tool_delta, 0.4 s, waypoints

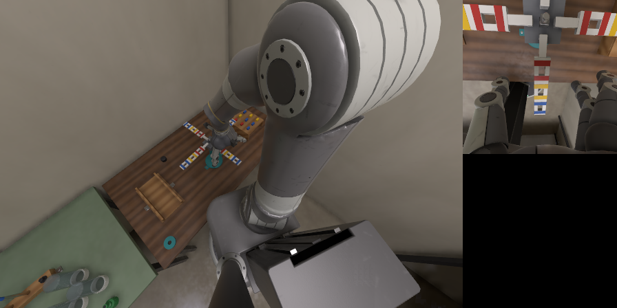R -30 644 388, 4 100 3, 66 -5 75, 129, tips 0 -76 182, 30 111 167, 0 76 182, -30 111 168. Base. Camera 868, 0 86 50, 100 0 0

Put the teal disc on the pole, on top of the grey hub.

R500500498500500500523t500488494i500514489m500510496r500514489 B500500500
